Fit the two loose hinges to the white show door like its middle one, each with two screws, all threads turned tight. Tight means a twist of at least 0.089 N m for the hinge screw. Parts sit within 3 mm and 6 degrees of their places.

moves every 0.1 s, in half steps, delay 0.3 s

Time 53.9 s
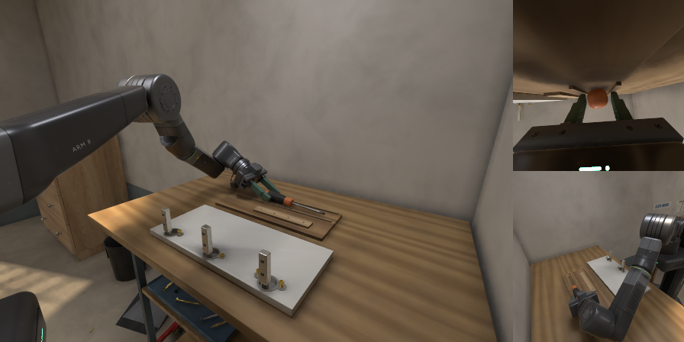C516 R518574425569550448560500580044e446498384

R499498498500500500500
hold
hold
hold
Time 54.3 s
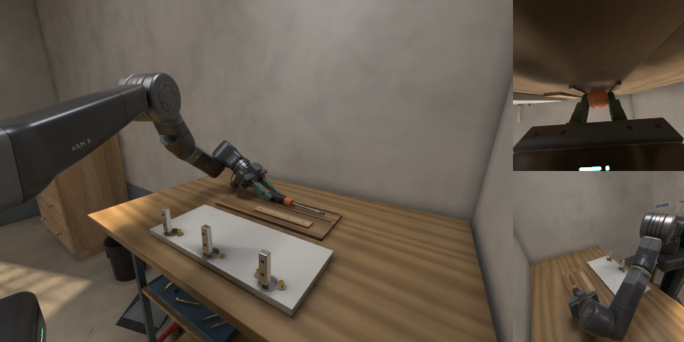C516 R518574425569550448560500580033e447498384

hold
hold
R492464497
R479430494503500503500
R454406492514502517500
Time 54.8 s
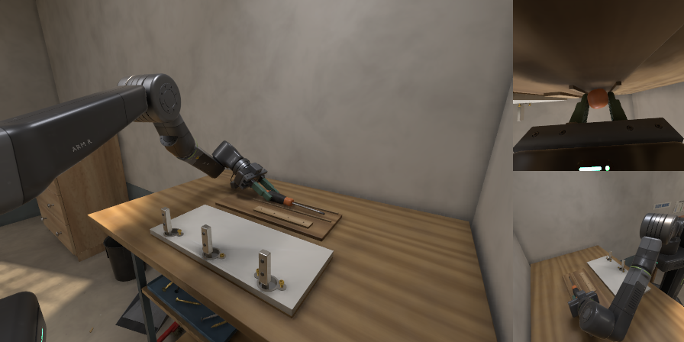C516 R518574425569550448560500580033e446498384

R430400489526504533500
R415402484531506542500
R408412476534506545500
R410420472536508545500
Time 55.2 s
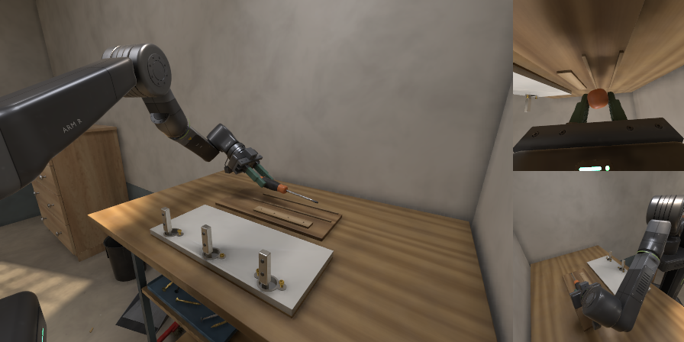C516 R511560425564559451561499579033e443485380

R413424467536508545500
R418430460536506545500
R424436455538506544500
R429442448538508544500
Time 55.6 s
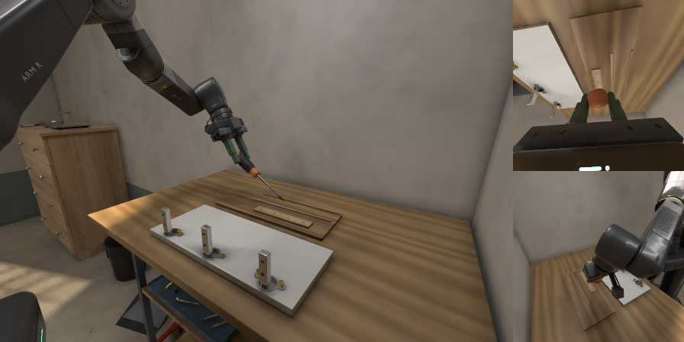C516 R492541420538587469564499576033e437454364

R430450444538508544500
R432458440539506543500
R435466434539506543500
R442478426539506543500
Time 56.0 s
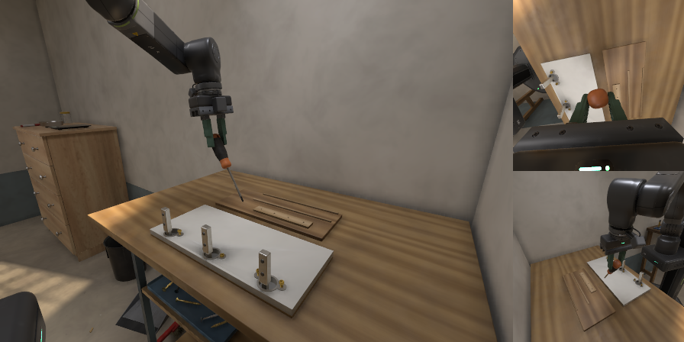C516 R475529410507600494568500573033e434433342

R445488421538506538500
R444500426527504525500
R442510436510502512500
R451516450
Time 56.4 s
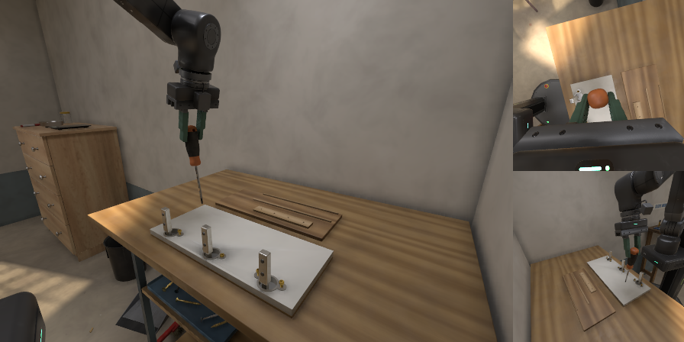C516 R462523396477594524571500570033e431420318

R465514459
R479508473
R490504485
R495500494
